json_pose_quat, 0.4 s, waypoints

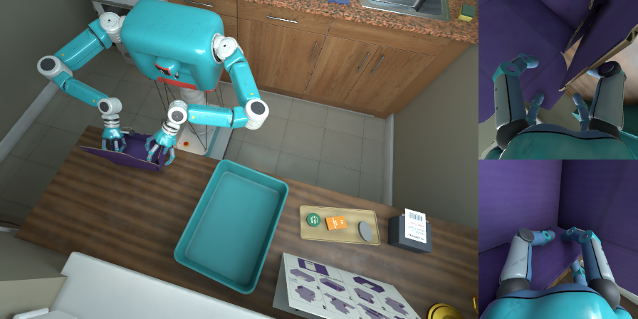R 561 -126 39, 71 11 -70, 60 -61 52, 13, tips 0 -16 120, 15 0 122, 0 10 119, -8 0 120. L 556 120 150, 60 -36 -72, -74 12 -67, 79, tips 0 47 123, 46 0 123, 0 -46 123, -47 0 123. Base. Camera 851 541 991, -40 -11 -91, -27 96 1
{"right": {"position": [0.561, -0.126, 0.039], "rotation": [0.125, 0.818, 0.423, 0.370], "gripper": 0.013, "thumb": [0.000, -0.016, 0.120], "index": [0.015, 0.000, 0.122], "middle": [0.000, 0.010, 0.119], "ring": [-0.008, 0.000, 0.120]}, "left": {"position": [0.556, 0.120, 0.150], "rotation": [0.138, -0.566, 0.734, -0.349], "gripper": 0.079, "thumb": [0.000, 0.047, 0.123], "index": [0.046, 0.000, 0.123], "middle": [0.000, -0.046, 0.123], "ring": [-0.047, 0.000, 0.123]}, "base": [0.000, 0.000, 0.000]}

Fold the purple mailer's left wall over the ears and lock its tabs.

{"right": {"position": [0.561, -0.126, 0.031], "rotation": [0.123, 0.819, 0.429, 0.360], "gripper": 0.000, "thumb": [0.000, 0.010, 0.100], "index": [-0.024, 0.000, 0.084], "middle": [0.000, -0.023, 0.087], "ring": [0.026, 0.000, 0.084]}, "left": {"position": [0.560, 0.121, 0.147], "rotation": [0.137, -0.566, 0.734, -0.348], "gripper": 0.082, "middle": [0.000, -0.049, 0.123], "ring": [-0.046, 0.000, 0.123]}}
